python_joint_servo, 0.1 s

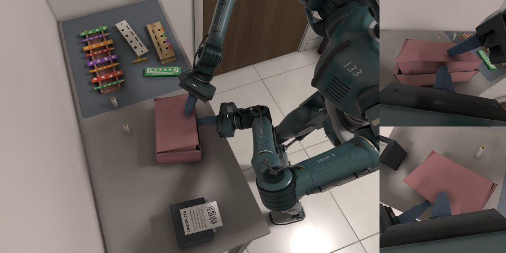R joints 107 28 -126 102 78 -30 37, 531 -44 123, 40 41 -82, 71 -70 -1, 0. L joints 82 19 -118 114 0 -76 111, 488 -13 98, 87 -27 -42, -29 -96 1, 0. Torso joints 412. Base. Camera 550 532 1023, -2 -50 -87, -100 9 -3
right.servo_j([1.865, 0.495, -2.193, 1.772, 1.356, -0.518, 0.648])
right.gripper.move(0.000)
left.servo_j([1.426, 0.324, -2.064, 1.987, -0.002, -1.321, 1.934])
left.gripper.move(0.000)
torso.move(0.412)
base.move(0.000, 0.000, 0.000)

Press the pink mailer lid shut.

right.servo_j([1.861, 0.492, -2.193, 1.767, 1.360, -0.518, 0.644])
right.gripper.move(0.001)
left.servo_j([1.427, 0.324, -2.063, 1.987, -0.002, -1.320, 1.933])
